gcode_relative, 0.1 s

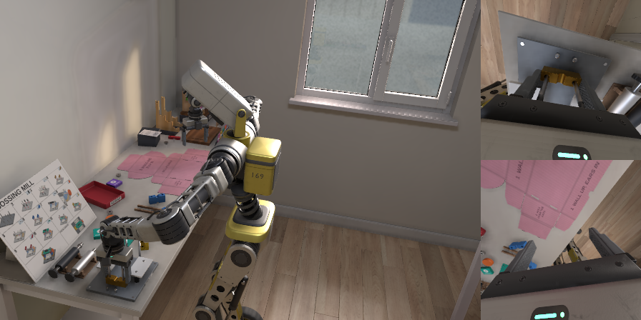R 330 -370 231, -1 0 -100, -71 -70 1, 104. L 338 420 45, 0 0 -100, 100 0 0, 74. Base. Camera -282 1430 1072, 19 -88 -44, -97 -24 6

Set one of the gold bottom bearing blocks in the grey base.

T2 G91 G1 X-0.1 Y0.0 Z-0.9 A0.0 B0.0 C0.0 S61.9
